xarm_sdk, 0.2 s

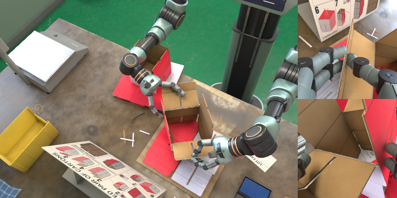R 511 -108 210, 16 92 -36, 88 -29 -36, 104, tips 0 -61 146, 12 60 147, -12 61 147. L 657 80 241, 35 -65 -68, -65 -69 32, 0, tips 0 5 145, 12 -8 145, -12 -8 146. Base. Camera 943 203 1151, -37 -36 -85, -55 83 -12
right.set_servo_cartesian([510.6, -108.1, 210.1, -134.7, -59.2, 30.8])
right.set_gripper_position(702)
right.move_thumb(0.0, -61.0, 145.7)
right.move_index(11.5, 59.7, 146.7)
right.move_middle(-11.5, 60.6, 146.6)
left.set_servo_cartesian([657.3, 80.5, 240.9, 154.7, -41.6, -26.1])
left.set_gripper_position(0)
left.move_thumb(0.0, 4.9, 144.7)
left.move_index(11.5, -7.7, 145.3)
left.move_middle(-11.5, -8.4, 145.8)
base.move(0.0, 0.0, 0.0)

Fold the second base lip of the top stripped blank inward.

right.set_servo_cartesian([513.3, -99.9, 213.8, -130.9, -56.5, 29.4])
right.set_gripper_position(699)
right.move_thumb(0.0, -61.5, 145.5)
right.move_index(11.5, 60.0, 146.7)
right.move_middle(-11.5, 60.0, 146.7)
left.set_servo_cartesian([653.2, 90.0, 242.6, 150.1, -39.7, -18.1])
left.move_thumb(0.0, -22.1, 127.9)
left.move_index(11.5, 19.3, 128.0)
left.move_middle(-11.5, 16.2, 131.9)
